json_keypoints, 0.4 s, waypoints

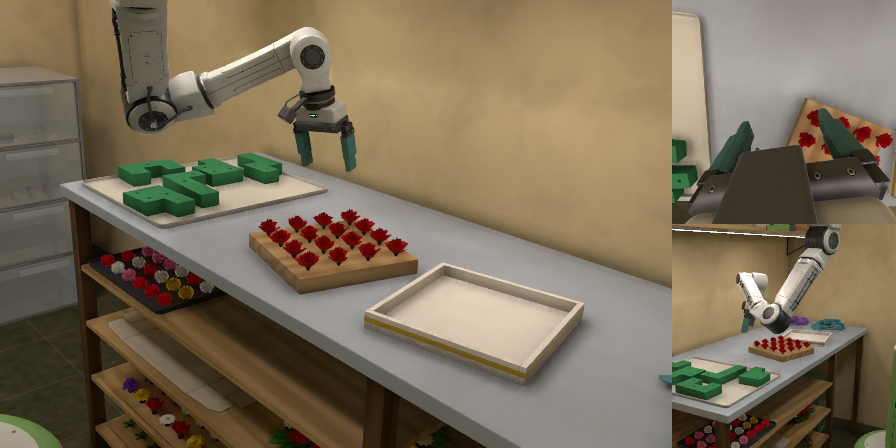R 698 -36 143, 24 -1 -97, 27 -96 7, 94. Base. Camera -220 -1026 484, 65 68 -33, 73 -68 4
{"arm": {"points": [669.2, -34.7, 259.0, 683.1, 19.1, 138.3, 713.4, -90.5, 146.9]}, "base": [0.0, 0.0, 0.000]}

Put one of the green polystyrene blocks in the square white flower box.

{"arm": {"points": [686.3, 123.3, 260.5, 665.3, 176.9, 140.8, 728.2, 81.9, 141.4]}, "base": [0.1, -0.1, 0.000]}
